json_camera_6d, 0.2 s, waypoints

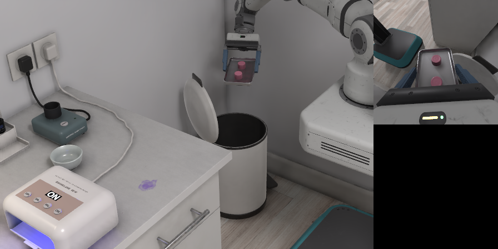R 186 -194 2154, -11 98 -19, -98 -7 21, 99. Camera 1656, -6 -84 -54
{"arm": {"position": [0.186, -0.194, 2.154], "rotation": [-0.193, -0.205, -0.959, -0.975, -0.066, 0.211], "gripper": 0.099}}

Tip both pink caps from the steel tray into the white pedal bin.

{"arm": {"position": [0.195, -0.188, 2.207], "rotation": [-0.252, -0.053, -0.966, -0.962, -0.092, 0.256], "gripper": 0.089}}
